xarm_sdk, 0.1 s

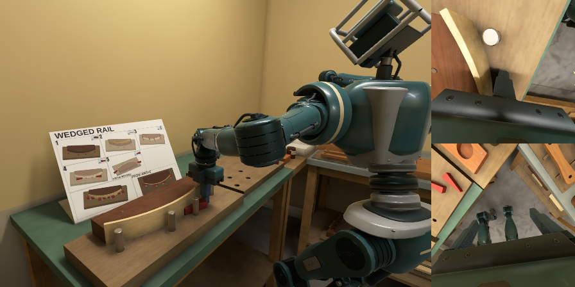R 391 -144 251, 0 0 -100, 0 -100 0, 110. L 178 504 57, 0 0 -100, -84 -54 0, 0. Base. Camera -487 716 437, 91 -33 -26, -34 -94 2
right.set_servo_cartesian([391.1, -143.5, 251.0, -180.0, 0.0, 0.0])
right.set_gripper_position(850)
left.set_servo_cartesian([178.4, 504.2, 56.9, 179.9, 0.1, -57.1])
left.set_gripper_position(0)
base.move(0.0, 0.0, 0.0)

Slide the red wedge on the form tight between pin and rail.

right.set_servo_cartesian([391.1, -143.6, 251.3, -180.0, 0.0, 0.0])
left.set_servo_cartesian([173.7, 512.3, 55.9, 179.9, 0.1, -56.9])
base.move(-0.1, 0.0, 0.0)
